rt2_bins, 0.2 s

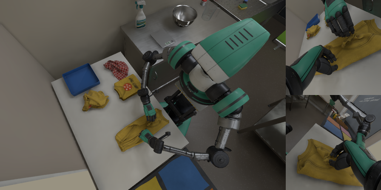R 354 -28 880, 3 28 -96, 16 95 28, 13, tips 15 33 124, 21 60 125, 4 63 125, -13 60 122, -28 62 109. L 468 66 872, 0 1 -100, -10 100 1, 13, tips 15 -33 124, 21 -61 125, 4 -61 125, -12 -61 122, -28 -63 109. Base. Camera 629 161 1916, -28 -34 -90, -83 55 5

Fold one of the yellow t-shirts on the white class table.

0 130 122 130 117 129 107 238 127 126 130 129 129 128 128 128 129 128 127 128 128 128 128 119 128 135 128 128 148 219 128 128 128 128 128 128 128 128 128 128 128 128 128 128 128 128 128 128
